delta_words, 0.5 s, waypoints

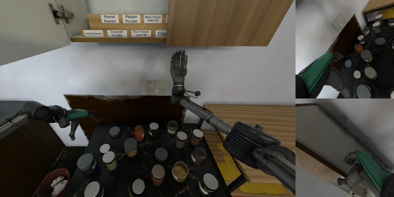R 178 153 572, -1 -100 -6, 3 -6 100, 56, tips 15 12 125, 21 82 125, 4 82 126, -13 83 122, -28 85 109. L -304 445 363, 0 100 0, -47 0 -88, 96, tips 15 20 118, 21 -114 119, 4 -114 121, -13 -114 117, -28 -111 97. Base. Head 0 36. Camera 1489, 0 59 81, 100 0 0

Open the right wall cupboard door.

R left 1 up 24 away 6 tipaway 0 open 1t500500500i500500500m500500499r500500500l500500500 L right 0t500500500i500500500m500500500r500500500 B500500500
